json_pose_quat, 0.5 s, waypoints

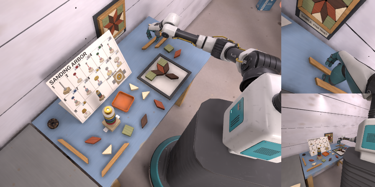R 454 -619 62, -1 0 -100, 89 -46 0, 32, tips 15 23 125, 24 70 125, 6 70 126, -10 40 66, -21 39 59. Base. Camera 332 325 1051, 9 -47 -88, -97 -24 3
{"arm": {"position": [0.454, -0.619, 0.062], "rotation": [0.000, -0.854, -0.520, 0.003], "gripper": 0.032, "thumb": [0.015, 0.023, 0.125], "index": [0.024, 0.070, 0.125], "middle": [0.006, 0.070, 0.126], "ring": [-0.010, 0.040, 0.066], "little": [-0.021, 0.039, 0.059]}, "base": [0.000, 0.000, 0.000]}

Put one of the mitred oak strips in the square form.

{"arm": {"position": [0.459, -0.646, 0.049], "rotation": [0.000, -0.856, -0.517, -0.001], "gripper": 0.031, "thumb": [0.015, 0.024, 0.124], "middle": [0.006, 0.070, 0.125], "little": [-0.021, 0.039, 0.060]}}
